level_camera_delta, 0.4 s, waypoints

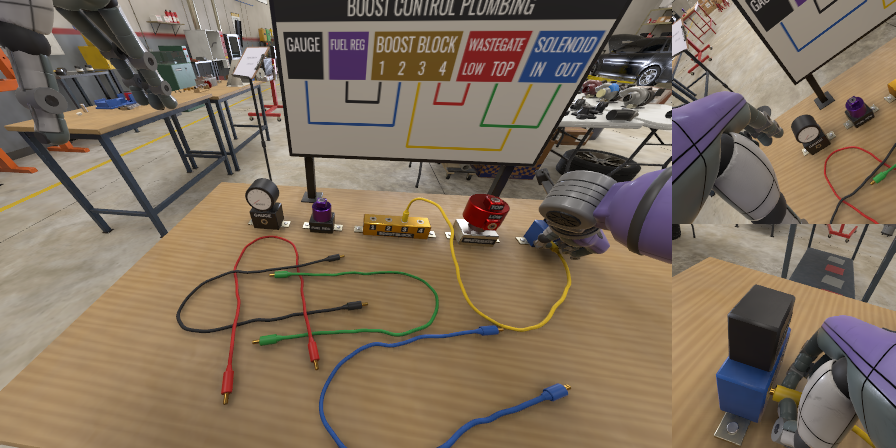R 485 363 364, 5 93 37, 99 0 -13, 1, tips 15 36 105, 18 57 108, 6 45 62, -10 43 56. L -202 47 229, 0 100 0, -10 0 -100, 96, tips 15 12 123, 21 -106 124, 4 -106 125, -13 -107 122. Base. Camera 1228, 0 63 78, 100 0 0

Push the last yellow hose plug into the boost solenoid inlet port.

R499499513499498500499t506521487i505479485m500500500r500500500 L500501502500500500500 B500500500
